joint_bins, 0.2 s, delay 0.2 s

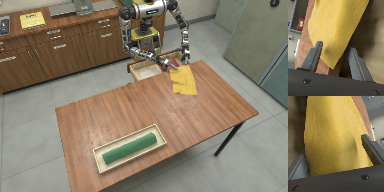R joints 7 5 -34 90 10 -22 100, 507 36 785, 78 54 -32, 38 0 93, 90. L joints -1 38 -27 105 -145 14 -81, 482 157 795, 81 -49 -32, -37 -1 -93, 48. Torso joints 392. Base. Camera 1465 -711 1845, -59 28 -76, 42 91 1

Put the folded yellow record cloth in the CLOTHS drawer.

123 128 129 134 126 126 128 188 128 128 129 130 128 130 129 95 128 128 128 128
